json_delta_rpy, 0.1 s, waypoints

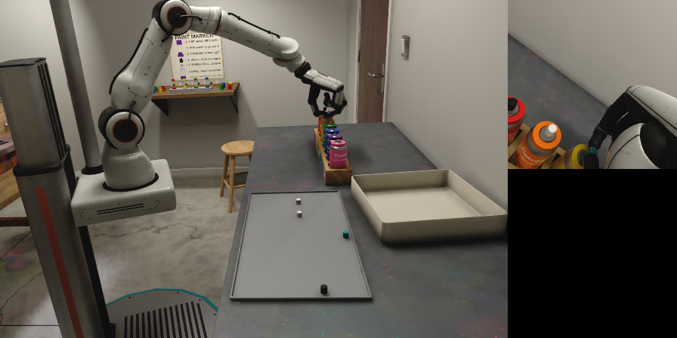R 788 95 142, 8 -3 -100, 94 -34 9, 0, tips 24 50 154, 26 79 156, 9 64 89, -14 61 80, -31 60 72. Base. Camera 142 -1244 517, 23 90 -36, 96 -27 -6

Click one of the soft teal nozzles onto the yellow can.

{"arm": {"position": {"x": 0.0, "y": 0.6, "z": -5.1}, "rotation": {"roll": -0.1, "pitch": -0.1, "yaw": -0.9}, "thumb": {"thumb_x": 0.6, "thumb_y": 6.7, "thumb_z": -2.7}, "index": {"index_x": 1.0, "index_y": -6.9, "index_z": -3.2}, "middle": {"middle_x": 0.0, "middle_y": -0.3, "middle_z": 0.4}, "ring": {"ring_x": -0.4, "ring_y": -0.3, "ring_z": 0.1}, "little": {"little_x": 1.1, "little_y": -0.8, "little_z": 1.5}}, "base": {"forward": 0.0, "left": -0.1, "turn_left": 0.0}}
